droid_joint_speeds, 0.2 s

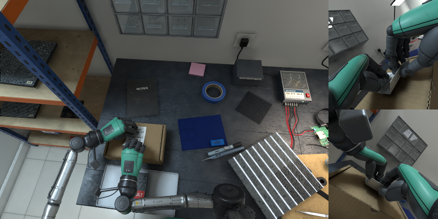R joints 46 15 -79 102 -44 -99 87, 514 -2 99, 68 -23 -70, 66 -22 72, 0, tips 15 41 124, 21 55 125, 4 55 126, -12 49 121, -27 51 109. L joints 47 23 -41 71 110 -52 -70, 576 -17 83, 9 -63 -77, -27 73 -62, 0, tips 14 -45 123, 22 -51 126, 4 -50 126, -13 -48 122, -28 -49 109. Torso joints 219. Base. Camera 254 -105 862, 45 -6 -89, -24 -97 -5

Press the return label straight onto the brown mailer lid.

[-0.05, -0.04, -0.05, 0.13, -0.08, -0.14, -0.08, 0.95, -0.001, -0.026, 0.000, 0.000, 0.022, 0.000, 0.000, 0.022, 0.000, 0.000, 0.018, 0.000, 0.000, 0.016, 0.000, 0.00, 0.00, 0.00, 0.01, 0.00, 0.00, 0.00, 0.99, 0.000, 0.000, 0.000, 0.000, 0.000, 0.000, 0.000, 0.000, 0.000, 0.000, 0.000, 0.000, 0.000, 0.000, 0.000, 0.000, 0.000, 0.000, 0.00]
